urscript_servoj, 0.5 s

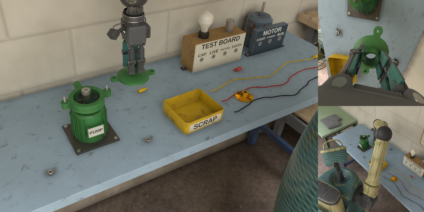R joints 150 -1 29 93 -16 -61 153, 730 37 961, 1 0 -100, 88 -48 0, 39. Torso joints 414. Camera 108 717 1519, 47 -63 -62, -78 -63 5
servoj([2.6130, -0.0097, 0.5100, 1.6191, -0.2775, -1.0576, 2.6650])
rq_move(167)
set_torso([0.414])

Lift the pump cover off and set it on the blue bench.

servoj([2.5289, -0.0436, 0.4582, 1.7007, -0.2893, -0.8803, 2.7123])
rq_move(187)
set_torso([0.415])
